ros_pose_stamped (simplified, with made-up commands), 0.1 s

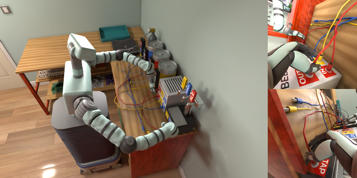R 571 -304 45, 37 2 -93, -22 97 -7, 14, tips 13 28 104, 20 54 105, 6 54 105. L 578 19 129, 37 -3 -93, 24 97 7, 20, tips 14 -22 104, 21 -56 106, 6 -55 104. Base. Camera 212 -847 1114, 15 67 -72, 97 -23 -1
right_pose: {position: {x: 0.5712, y: -0.3037, z: 0.0455}, orientation: {x: -0.113, y: 0.976, z: -0.013, w: 0.187}}
right_gripper: {position: 0.0137}
right_thumb: {thumb_x: 0.0133, thumb_y: 0.0277, thumb_z: 0.1036}
right_index: {index_x: 0.0201, index_y: 0.0544, index_z: 0.1053}
right_middle: {middle_x: 0.0058, middle_y: 0.0536, middle_z: 0.1049}
left_pose: {position: {x: 0.5778, y: 0.0192, z: 0.1294}, orientation: {x: 0.124, y: 0.975, z: 0.011, w: 0.187}}
left_gripper: {position: 0.0204}
left_thumb: {thumb_x: 0.0142, thumb_y: -0.0225, thumb_z: 0.1044}
left_index: {index_x: 0.0212, index_y: -0.0561, index_z: 0.1061}
left_middle: {middle_x: 0.0063, middle_y: -0.0549, middle_z: 0.1043}
base: {forward: 0.0000, left: 0.0000, turn_left: 0.000}

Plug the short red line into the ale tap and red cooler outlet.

right_pose: {position: {x: 0.5711, y: -0.3040, z: 0.0453}, orientation: {x: -0.113, y: 0.976, z: -0.014, w: 0.186}}
right_gripper: {position: 0.0170}
right_thumb: {thumb_x: 0.0133, thumb_y: 0.0252, thumb_z: 0.1041}
right_index: {index_x: 0.0201, index_y: 0.0550, index_z: 0.1053}
right_middle: {middle_x: 0.0058, middle_y: 0.0540, middle_z: 0.1049}
left_pose: {position: {x: 0.5778, y: 0.0190, z: 0.1295}, orientation: {x: 0.126, y: 0.974, z: 0.013, w: 0.186}}
left_gripper: {position: 0.0190}
left_thumb: {thumb_x: 0.0131, thumb_y: -0.0237, thumb_z: 0.1042}
left_index: {index_x: 0.0203, index_y: -0.0554, index_z: 0.1055}
left_middle: {middle_x: 0.0055, middle_y: -0.0541, middle_z: 0.1053}
